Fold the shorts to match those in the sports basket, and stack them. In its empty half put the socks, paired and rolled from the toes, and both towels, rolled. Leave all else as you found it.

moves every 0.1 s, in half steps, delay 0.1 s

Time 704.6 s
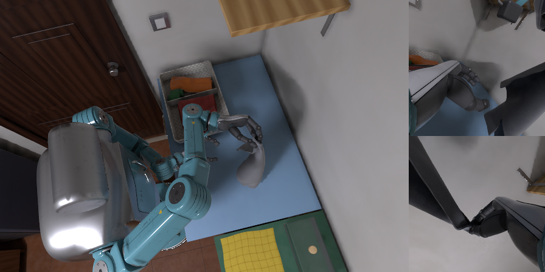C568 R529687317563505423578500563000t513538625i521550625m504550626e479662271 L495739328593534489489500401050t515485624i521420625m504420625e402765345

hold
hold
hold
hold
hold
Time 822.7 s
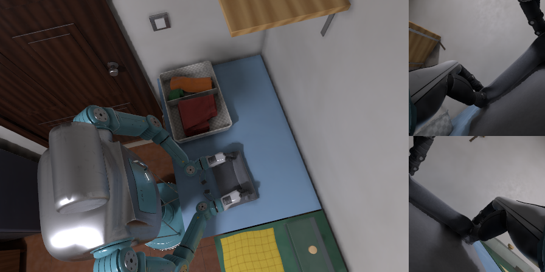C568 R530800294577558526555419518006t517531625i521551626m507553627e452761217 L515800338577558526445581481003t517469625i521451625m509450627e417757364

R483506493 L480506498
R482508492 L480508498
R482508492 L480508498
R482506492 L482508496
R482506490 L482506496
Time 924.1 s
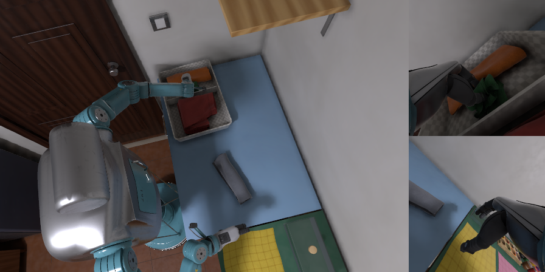C568 R512771251526596509591473531080t515499624i521594626m504594625e454729169 L457804452500598519527519406007t516472625i521448626m502451626e397737401

L496502511506500502500
L496502511506500502500
L494502511506500502500
L494502511506500502500
L494504511506500502500
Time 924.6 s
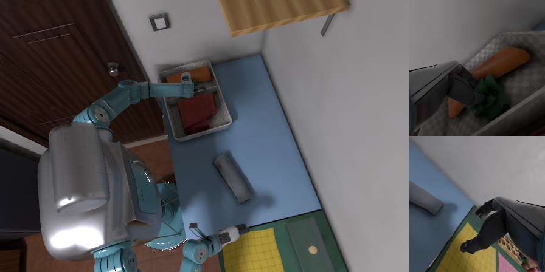C568 R512771251526596509591473531080t515499624i521594626m504594625e454729169 L456803455498597524527523406007t516472625i521448626m502451626e397737401

L496504511
L496502513
L496502513502500501500
L496504513
L496504513
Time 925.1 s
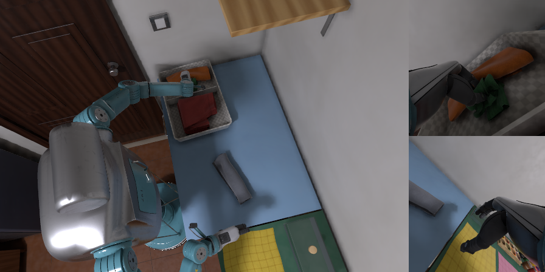C568 R512771251526596509591473531080t515499624i521594626m504594625e454729169 L455804458498597525527525407007t516472625i521448626m502451626e398737401

L496504513
L494504513
L494504513
L494504513
L496504513
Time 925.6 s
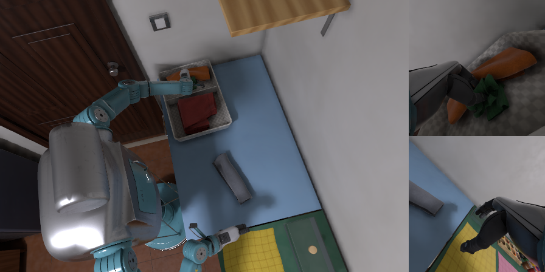C568 R512771251526596509591473531080t515499624i521594626m504594625e454729169 L454804460498597525527525407007t516472625i521448626m502451626e398737402

L496504511
L495504509
L496504505
hold
hold
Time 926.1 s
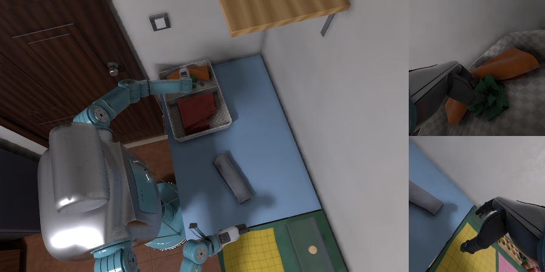C568 R512771251526596509591473531080t515499624i521594626m504594625e454729169 L454803462498597525527525407007t516472625i521448626m502451626e398736402

hold
L498504499t502471490i498519492m503509495
L499502496t501486496i500502498m501496499
L499500496t499507499i500481500m501481500
L502500494t499515499i499474499m501472499
L502500494t499518499i499474498m502474499
L502500494t500516499i499478496m503479497
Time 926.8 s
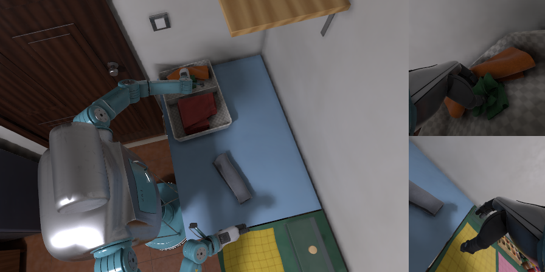C568 R512771251526596509591473531080t515499624i521594626m504594625e454729169 L454803461498597526527525407041t515482624i521426626m503426626e397737402

L501498496t500511499i499485496m503486497
L501498496m502490498
L501498496i500495499
L502498494t500501500i501499501m500498501
L502496494t500499501i501501502m499500502
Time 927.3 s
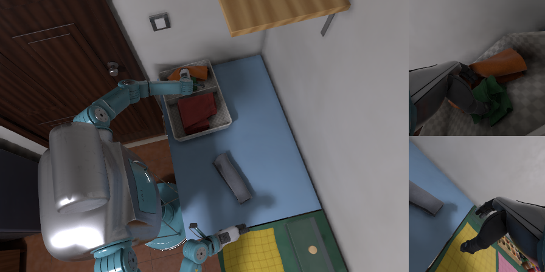C568 R512771251526596509591473531080t515499624i521594626m504594625e454729169 L455803459498597526527525407065t515492623i521412622m506413623e397737402

L502496494t500498501i501503502m499502502
L502498494t500496501i500506502m499503502
L502498494t500496501i500506502m499505501
L502498494t500496500i500505501m499505500
L502498494
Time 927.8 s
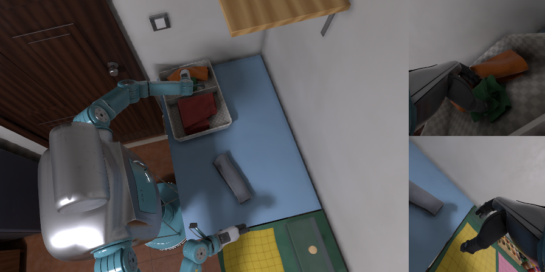C568 R512771251526596509591473531080t515499624i521594626m504594625e454729169 L455802458498597526527525407055t515488625i521418626m505418625e397737402

L502498494
L502496494
L501498496
hold
hold
L501494498498500499500t500505500i500495500m500495500
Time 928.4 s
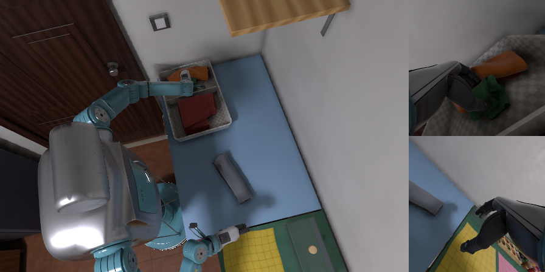C568 R512771251526596509591473531080t515499624i521594626m504594625e454729169 L455801457498597526527525407052t515486624i521419625m504419625e397737402

L503486499494500498500t500509500i500491500m500491500
L503480499490500497500i500492500m500492500
L503474499487500496500
L501472498487500496500
L501470496489500496500
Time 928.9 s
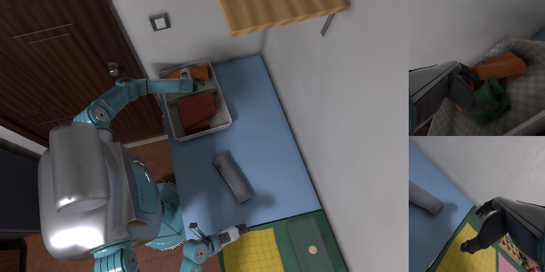C568 R512771251526596509591473531080t515499624i521594626m504594625e454729169 L456797456500598518527518405069t515495624i521411626m504411625e394734404

L501470496490500499500
L501470496492500499500e494480513
L501472496494500498500e494480513
L501472496494500498500
L501472496494500498500
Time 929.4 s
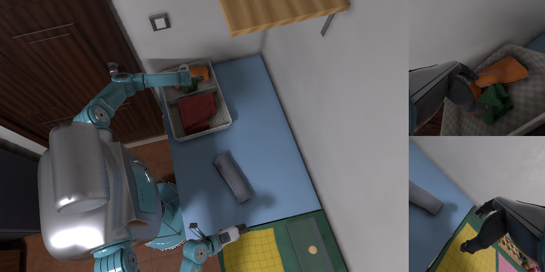C568 R512771251526596509591473531080t515499624i521594626m504594625e454729169 L456789455502599511527510404069t515495624i521411625m504411625e392729407

L502474494494502498500
L503476490
L504476489498504499500
L504476487498504499500
L500478485497504501500
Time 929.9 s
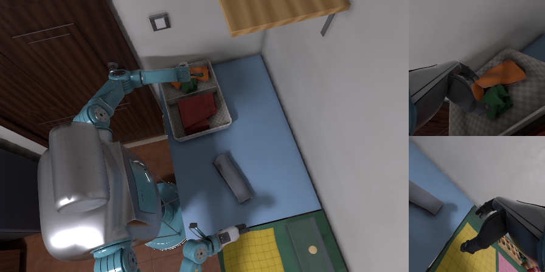C568 R512771251525596509591473531080t515499624i521594626m504594625e454729169 L457782452504600508525507403069t515495624i521411625m504411625e390727409

L502480482497504501500
L502480480498504499500
L505480478498504499500
L503480478498504499500
L504482476498504499500
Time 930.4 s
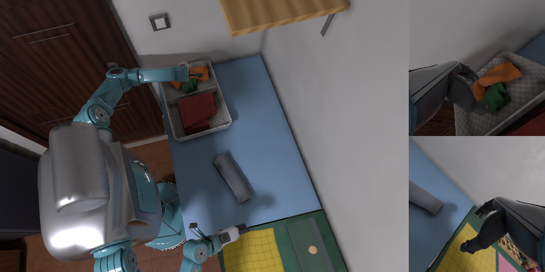C568 R512771251526596509591473531080t515499624i521594626m504594625e454729169 L458777447504600506522505403069t515495624i521411625m504411625e389725410

L504484476498504499500
L503486478498504499500
L501490484
L501496492
hold
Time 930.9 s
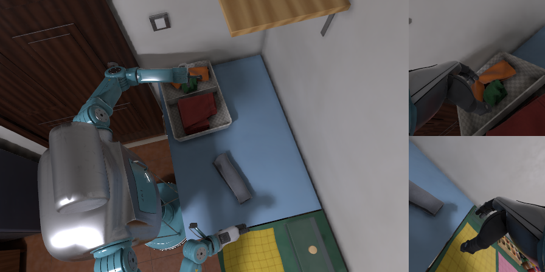C568 R512771251526596509591473531080t515499624i521594626m504594625e454729169 L459773442505600505519504402069t515495624i521411625m504411625e388724410

hold
hold
L505502510500502500500
L512504523503504499500
L518510535503504497500
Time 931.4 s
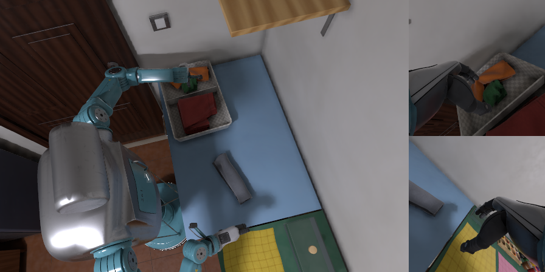C568 R512771251526596509591473531080t515499624i521594626m504594625e454729169 L459774443505600505518504402069t515495624i521411625m504411625e388724410

L522514543506504494500
L524516543506506494500
L525520541506506494500
L523522541506504494500
L519526538506504494500
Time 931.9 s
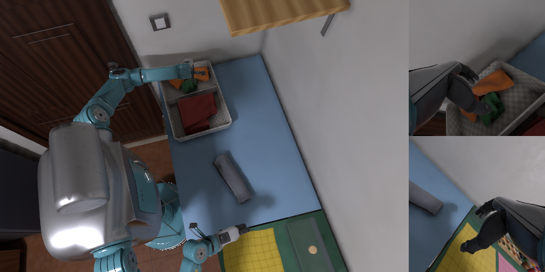C568 R512771251526596509591473531080t515499624i521594626m504594625e454729169 L466778455510599509514508401069t515495624i521411625m504411625e393727409

L519528531508506494500
L518530529508506494500
L517532524506504494500
L518536523506504496500
L517542520508504496500
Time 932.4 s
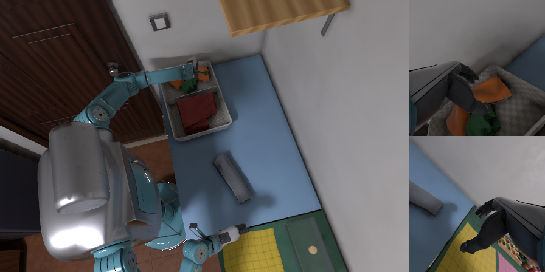C568 R512771251526596509591473531080t515499624i521594626m504594625e454729169 L470786462515598514510512401069t515495624i521411625m504411625e397729407

L515546518508502496500
L510540514
L508528509503500497500
L504514506
L502506501
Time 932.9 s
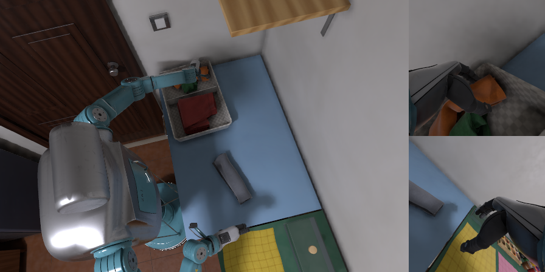C568 R512771251526596509591473531080t515499624i521594626m504594625e454729169 L474795466517597518509516402069t515495624i521411625m504411625e403734402

hold
hold
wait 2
L500502500
L500506500
L500510500
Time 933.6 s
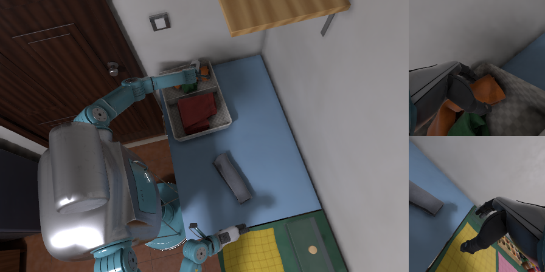C568 R512771251526596509591473531080t515499624i521594626m504594625e454729169 L474796466517597518509516402069t515495624i521411625m504411625e404734402

L500512500
L500512500
L500512500
L500510500
L500512500502502501500
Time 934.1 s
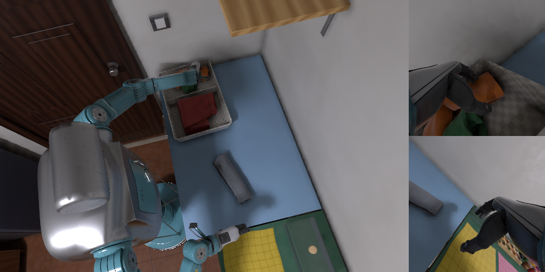C568 R512771251526596509591473531080t515499624i521594626m504594625e454729169 L474799466517597518509516402069t515495624i521411625m504411625e405735401

L498512499
L498512499
L499512502
L500512500
L500510500
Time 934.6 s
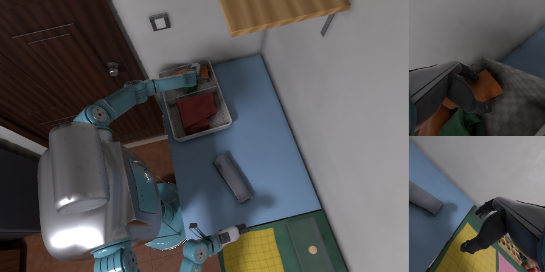C568 R512771251526596509591473531080t515499624i521594626m504594625e454729169 L473802466517597518508517402069t515495624i521411625m504411625e406736400

L500512500
L500512500
L500512500
L500510500
L500508500
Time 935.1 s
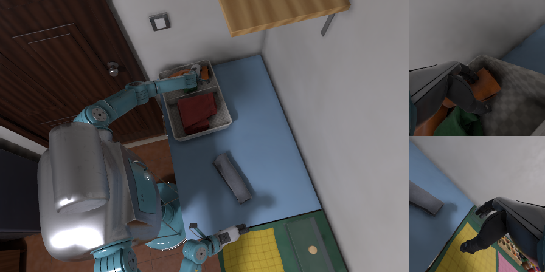C568 R512771251526596509591473531080t515499624i521594626m504594625e454729169 L474804466517597519508518402069t515495624i521411625m504411625e407737399

L500500500m500499501
hold
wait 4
Lt500496500i500503500m500503500
Lt500494500i500505500m500505500
Lm500505500
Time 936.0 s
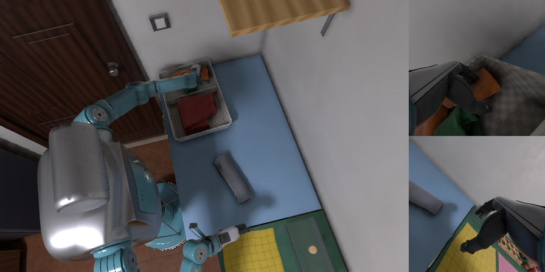C568 R512771251526596509591473531080t515499624i521594626m504594625e454729169 L474804466517597519508518402069t515495624i521411625m504411625e407737399

Lt500495500i500505500m500505500
Lt500495500i500505500m500505500
Li500505500m500505500
Lt500496500i500505500m500505500
Lt500496500i500505500m500505500
